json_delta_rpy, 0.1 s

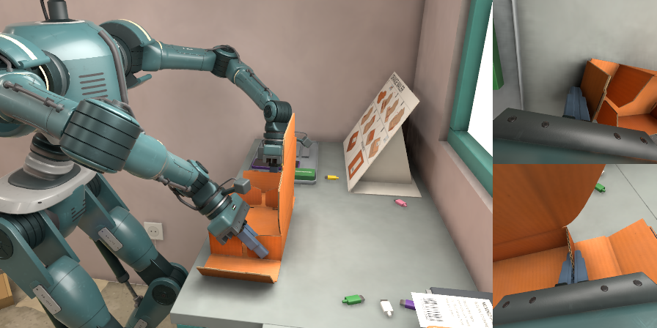R 496 -112 25, 70 2 -71, 2 -100 0, 2. L 464 197 19, 0 -30 -95, 1 -95 30, 0. Base. Camera 645 -848 519, -22 90 -37, 97 23 -1

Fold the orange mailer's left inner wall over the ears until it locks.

{"right": {"grip": 0.00}, "left": {"position": {"x": 0.0, "y": -2.2, "z": 6.4}, "rotation": {"roll": -2.7, "pitch": -0.4, "yaw": 0.4}}}
